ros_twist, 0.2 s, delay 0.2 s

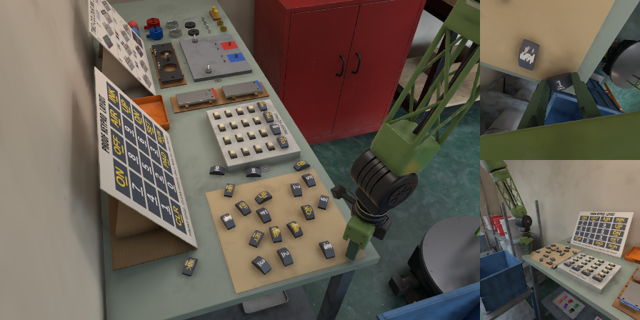R 739 233 864, 0 0 -100, -67 -74 0, 40. Base. Camera 1039 675 1613, -6 -71 -70, -100 9 0

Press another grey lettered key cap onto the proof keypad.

twist: {linear: {x: 0.110, y: -0.248, z: 0.104}, angular: {x: 0.00, y: -0.01, z: 0.70}}
gripper: {position: 0.030}
cmd_vel: {linear: {x: 0.000, y: 0.000}, angular: {z: 0.00}}
